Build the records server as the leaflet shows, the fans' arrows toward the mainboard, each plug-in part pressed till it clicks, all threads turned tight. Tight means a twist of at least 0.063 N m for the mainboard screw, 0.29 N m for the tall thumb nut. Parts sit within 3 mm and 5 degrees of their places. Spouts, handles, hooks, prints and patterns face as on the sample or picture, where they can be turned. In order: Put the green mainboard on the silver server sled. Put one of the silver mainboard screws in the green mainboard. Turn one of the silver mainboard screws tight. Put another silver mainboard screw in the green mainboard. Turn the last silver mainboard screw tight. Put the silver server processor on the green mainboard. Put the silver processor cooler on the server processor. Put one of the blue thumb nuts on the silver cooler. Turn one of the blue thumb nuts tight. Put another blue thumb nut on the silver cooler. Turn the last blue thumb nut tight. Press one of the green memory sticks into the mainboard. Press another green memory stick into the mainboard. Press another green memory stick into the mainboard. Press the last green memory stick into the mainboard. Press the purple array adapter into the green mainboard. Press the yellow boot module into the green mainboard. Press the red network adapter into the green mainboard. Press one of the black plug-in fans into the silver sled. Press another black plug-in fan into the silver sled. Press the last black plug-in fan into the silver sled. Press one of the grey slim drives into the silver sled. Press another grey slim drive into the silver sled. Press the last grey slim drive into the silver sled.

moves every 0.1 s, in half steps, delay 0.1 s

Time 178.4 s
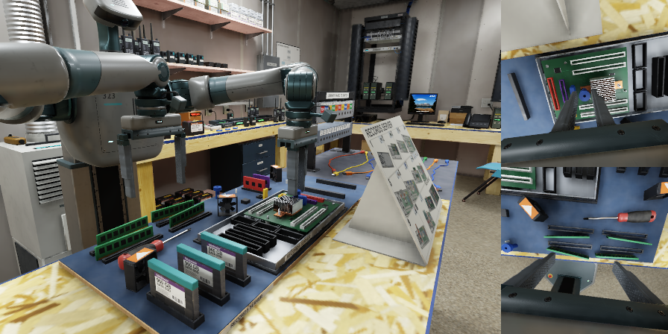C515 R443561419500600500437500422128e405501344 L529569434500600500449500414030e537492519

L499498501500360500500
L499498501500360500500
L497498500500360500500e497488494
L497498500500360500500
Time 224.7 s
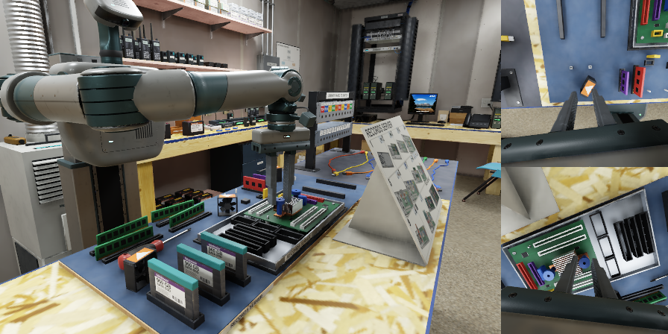C515 R516569417500600500414500449030e442507374 L523560512500600500451500413032e518500596

R497502500500360500500
R497502500500360500500
R497502500500362500500
R497500500500392500500
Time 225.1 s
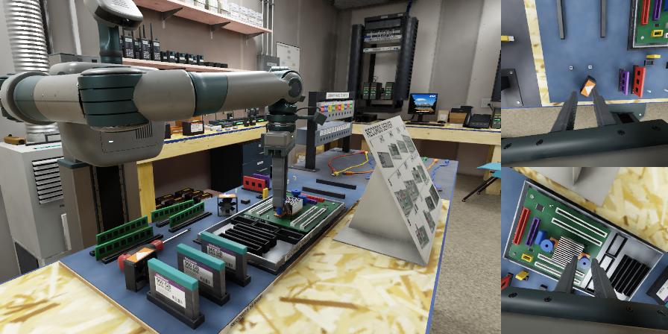C515 R516570417500600500480500402030e442507374 L523560512500600500451500413032e518500596

R496498499500438500500
hold
hold
R497498500
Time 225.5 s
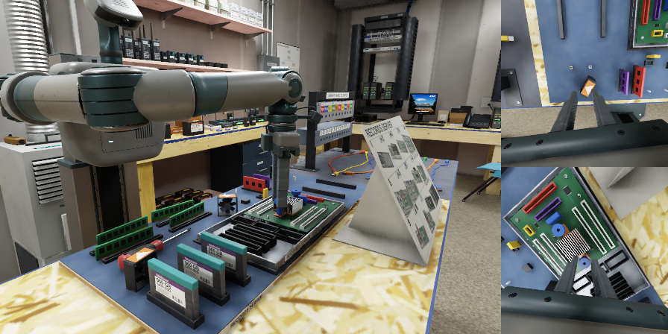C515 R516570417500600500517500401030e442507374 L523560512500600500451500413032e518500596

hold
R497498500500502500470
R497498500500512500500
R497496500500534500500
R497496500500572500500
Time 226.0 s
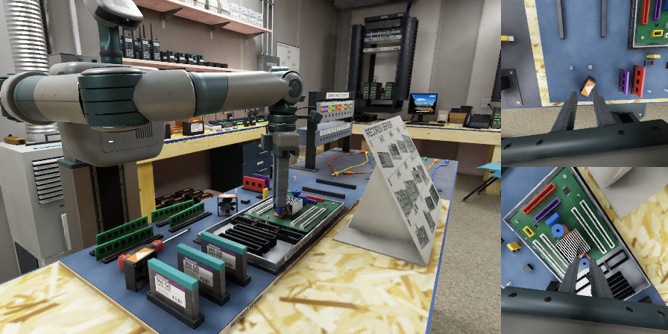C515 R516570417500600500510500401022e442507374 L523560512500600500451500413032e518500597

R497496500500606500500
R497496500500628500500
R499496499500636500500e503510503
R499496499500638500500
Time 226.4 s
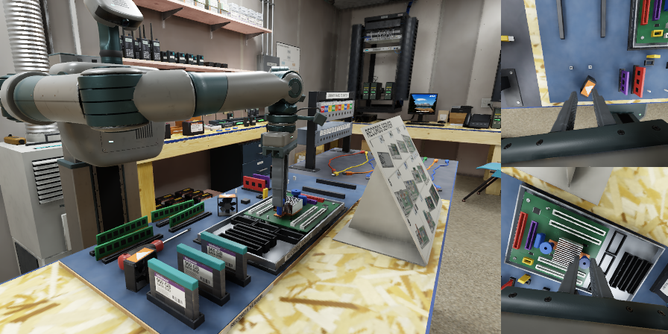C515 R516570417500600500454500411022e442507374 L523560512500600500451500413032e518500596

R499496499500640500500
R499496499500640500500
R499496499500640500500
R497496500500638500500
